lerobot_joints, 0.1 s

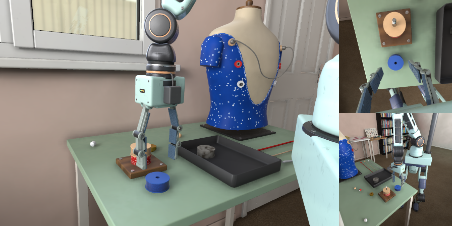R joints 55 32 38 131 -41 30 -137, 366 -126 80, 0 0 -100, -44 -90 0, 80. Torso joints 325. Base. Camera 155 323 286, 38 -90 -21, -92 -39 4
{"j1.pos": 54.6, "j2.pos": 32.0, "j3.pos": 38.3, "j4.pos": 130.7, "j5.pos": -41.2, "j6.pos": 29.5, "j7.pos": -137.5, "grip.pos": 58, "t1.pos": 325.4, "forward.pos": 0.0, "left.pos": 0.0, "turn_left.pos": 0.0}

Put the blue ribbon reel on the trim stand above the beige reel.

{"j1.pos": 51.4, "j2.pos": 34.9, "j3.pos": 34.6, "j4.pos": 130.6, "j5.pos": -45.3, "j6.pos": 26.8, "j7.pos": -133.9, "grip.pos": 58, "t1.pos": 325.4, "forward.pos": 0.0, "left.pos": 0.0, "turn_left.pos": 0.0}
